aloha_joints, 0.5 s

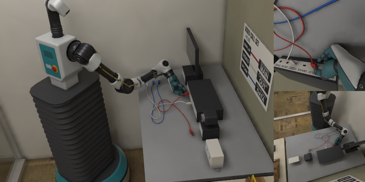R joints 28 21 63 -32 -91 -89, 423 -583 41, -18 -98 -4, 0 4 -100, 11, tips 15 28 124, 15 66 125, 6 43 74, -10 40 65, -21 39 59. Torso joints 319. Base. Camera -962 -1409 1192, 62 54 -57, 61 -79 -10
[0.483, 0.364, 1.107, -0.553, -1.587, -1.552, 0.12, 0.015, 0.028, 0.124, 0.015, 0.066, 0.125, 0.006, 0.043, 0.074, -0.010, 0.040, 0.065, -0.021, 0.039, 0.059, 0.319, 0.000, 0.000, 0.000]

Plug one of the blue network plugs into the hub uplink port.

[0.410, 0.385, 1.477, -0.375, -1.779, -1.548, 0.11, 0.015, 0.028, 0.124, 0.015, 0.065, 0.125, 0.006, 0.043, 0.074, -0.010, 0.040, 0.066, -0.021, 0.039, 0.059, 0.319, 0.000, 0.000, 0.000]
